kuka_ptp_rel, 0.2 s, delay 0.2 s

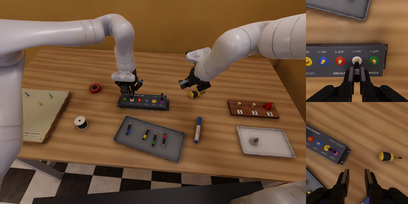R joints 7 9 -13 115 4 28 -3, 500 -178 193, 44 16 -89, 34 -94 0, 27. L joints -1 58 -66 71 52 81 129, 564 71 98, 0 0 -100, 17 99 0, 9. Camera 50 -4 670, 61 -4 -79, -7 -100 0

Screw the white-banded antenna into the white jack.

L: PTP_REL {A1 0.10, A2 0.00, A3 0.05, A4 -0.06, A5 -0.02, A6 0.01, A7 -0.03}
L: GRIP(23.7)
